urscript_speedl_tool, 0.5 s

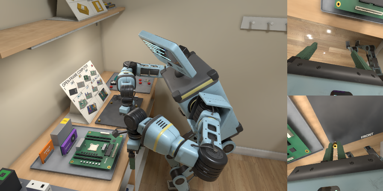R -86 738 978, -1 100 0, 35 0 94, 14. L -22 680 642, 1 100 0, 21 0 98, 110. Base. Camera 786, 1 50 87, 100 -2 0

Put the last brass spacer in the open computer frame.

speedl(in_tool([-0.001, 0.000, 0.037, 0.00, 0.00, 0.00]), a=5) # right
rq_move(254) # right
speedl(in_tool([0.000, 0.000, 0.000, 0.00, 0.00, 0.00]), a=5) # left
rq_move(0) # left
set_base([0.000, 0.000, 0.000])
